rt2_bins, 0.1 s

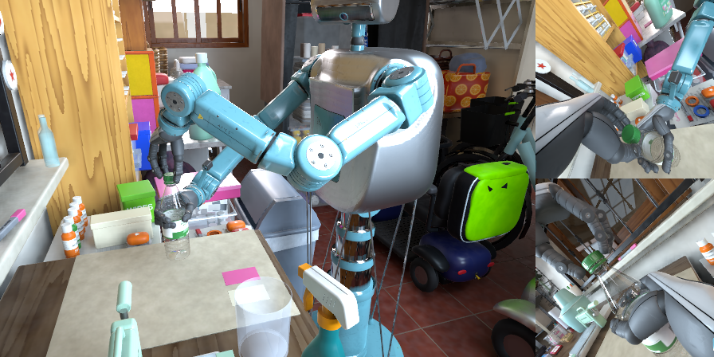R 579 162 118, -4 100 -7, 100 4 1, 18, tips 17 27 122, 21 65 123, 5 54 123. L 581 129 219, 0 0 -100, -50 87 0, 36, tips 15 -22 125, 21 -72 125, 4 -74 125. Camera 603 959 522, -28 -89 -36, -95 30 0

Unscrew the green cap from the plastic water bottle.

0 128 128 128 128 128 128 248 128 128 128 128 128 128 128 128 128 128 128 128 128 128 128 178 128 127 128 128 129 128 128 129 128
